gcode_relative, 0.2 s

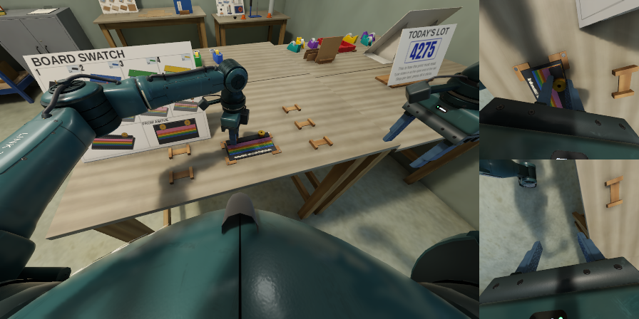R 350 -371 151, 0 0 -100, 98 19 0, 70. L 505 19 33, 0 0 -100, 98 -22 0, 23. Base. Head 0 52. Camera 105 0 419, 62 0 -78, 0 -100 0

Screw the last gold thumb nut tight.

T2 G91 G1 X0.0 Y0.0 Z0.0 A0.0 B0.0 C-23.6 S13.5
